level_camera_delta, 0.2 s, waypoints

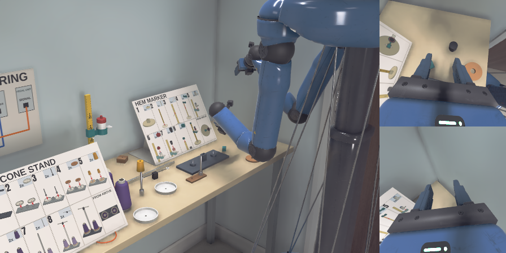R 266 484 2028, -16 57 81, 98 0 20, 52. L 203 717 1798, 36 69 63, 79 13 -60, 53. Base. Camera 822, 0 36 93, 100 -1 0

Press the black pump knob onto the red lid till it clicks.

R500500500 L542511524506490486500 B500500500
